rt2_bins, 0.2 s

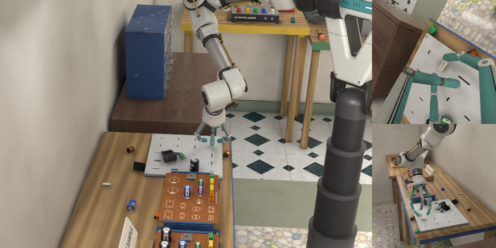R 164 -442 43, -41 -40 -82, 58 58 -57, 54, tips 0 46 164, 23 14 199, -24 14 199. Base. Camera 1498 844 1033, -61 -65 -45, -74 67 2

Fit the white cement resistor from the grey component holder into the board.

0 128 128 123 128 128 128 177 128 128 128 128 128 128 128 128 128 128 128 128
